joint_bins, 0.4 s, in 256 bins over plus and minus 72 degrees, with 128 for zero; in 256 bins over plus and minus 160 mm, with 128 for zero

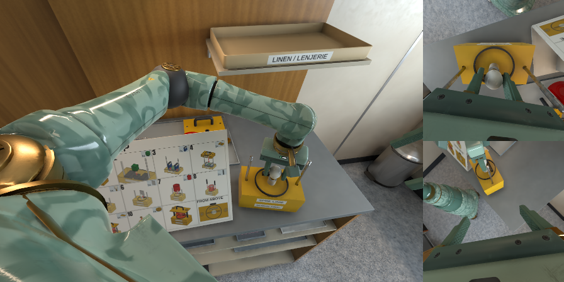R joints 91 24 -80 55 -102 107 70, 572 -122 289, -16 47 -87, 95 31 0, 110. L joints 84 26 -97 90 108 -93 -67, 480 105 138, 2 -1 -100, -33 94 -2, 41. Torso joints 409. Base. Head 39 46. Camera 106 51 617, 54 44 -72, 63 -78 0

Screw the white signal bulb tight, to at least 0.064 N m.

128 128 128 128 128 128 128 255 133 127 120 128 130 136 210 95 128 128 128 128 128 128
